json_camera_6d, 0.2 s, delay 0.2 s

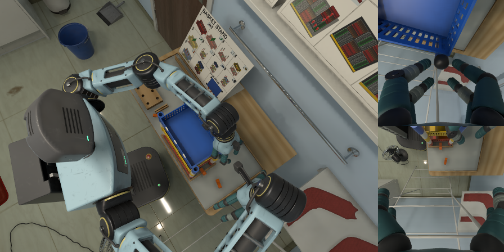R 158 199 591, -5 30 95, 84 -51 20, 112, tips 19 -86 119, 19 86 119, -19 87 118, -19 -86 119. L 138 97 724, 23 53 82, 66 -70 27, 34, tips 18 26 130, 19 -24 131, -19 -20 130, -19 20 130. Base. Camera 1066, 4 -31 -95
{"right": {"position": [0.158, 0.199, 0.591], "rotation": [-0.544, -0.807, 0.230, 0.838, -0.507, 0.202], "gripper": 0.112, "thumb": [0.019, -0.086, 0.119], "index": [0.019, 0.086, 0.119], "middle": [-0.019, 0.087, 0.118], "ring": [-0.019, -0.086, 0.119]}, "left": {"position": [0.138, 0.097, 0.724], "rotation": [-0.712, -0.482, 0.510, 0.665, -0.697, 0.269], "gripper": 0.034, "thumb": [0.018, 0.026, 0.130], "index": [0.019, -0.024, 0.131], "middle": [-0.019, -0.020, 0.130], "ring": [-0.019, 0.020, 0.130]}, "base": [0.000, 0.000, 0.000]}

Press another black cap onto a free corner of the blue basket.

{"right": {"position": [0.159, 0.199, 0.592], "rotation": [-0.544, -0.806, 0.232, 0.838, -0.507, 0.202], "gripper": 0.112, "thumb": [0.019, -0.086, 0.119], "index": [0.019, 0.087, 0.118], "middle": [-0.019, 0.088, 0.118], "ring": [-0.019, -0.087, 0.118]}, "left": {"position": [0.139, 0.079, 0.704], "rotation": [-0.712, -0.482, 0.510, 0.665, -0.697, 0.269], "gripper": 0.033, "thumb": [0.018, 0.025, 0.131], "index": [0.019, -0.024, 0.131], "middle": [-0.019, -0.024, 0.131], "ring": [-0.019, 0.024, 0.130]}, "base": [0.000, 0.000, 0.000]}
